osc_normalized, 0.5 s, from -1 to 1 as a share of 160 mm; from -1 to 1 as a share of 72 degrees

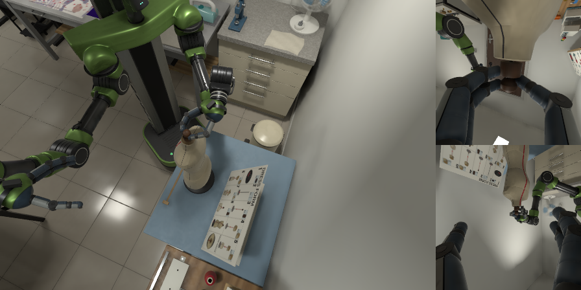R 554 -485 1329, 23 85 -47, -97 22 -9, 126, tips 0 -73 146, 12 72 147, -12 71 147. L 596 -135 1273, 7 -97 -22, 100 7 0, 18, tips 0 18 144, 12 -18 146, -12 -16 146. Base. Camera 928 -275 1921, -33 27 -91, 62 79 1

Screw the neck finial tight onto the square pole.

[-0.001, -0.003, -0.001, 0.000, 0.000, 0.000, -1.00, 0.000, 0.000, 0.000, 0.000, 0.000, 0.000, 0.000, 0.000, 0.000, 0.037, 0.000, 0.002, -0.002, 0.002, -0.542, 0.95, 0.000, 0.000, 0.000, 0.000, 0.000, 0.000, 0.000, 0.000, 0.000, 0.000, 0.000, 0.000]
